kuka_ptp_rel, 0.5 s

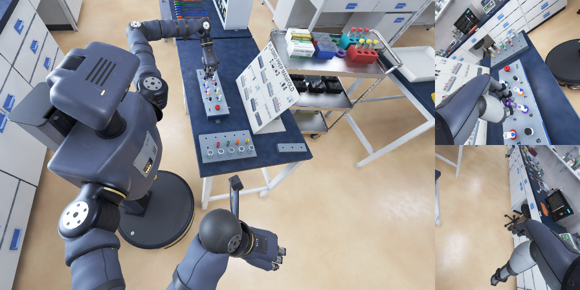R joints 105 53 -70 118 79 -98 62, 484 -201 1110, 0 0 -100, 100 0 0, 96, tips 15 -12 123, 21 106 124, 4 106 125, -13 107 122, -28 104 102. L joints 79 123 -84 92 133 -86 -89, 210 594 940, 0 0 -100, -56 83 0, 4, tips 15 -36 124, 24 -55 125, 6 -56 125, -10 -43 56, -22 -42 51. Torso joints 615. Base. Camera 349 -263 1663, -1 51 -86, 98 17 9

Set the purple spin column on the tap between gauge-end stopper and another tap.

L: PTP_REL {A1 0.60, A2 0.06, A3 -3.33, A4 0.57, A5 -0.31, A6 2.39, A7 -1.56}
L: GRIP(0.0)
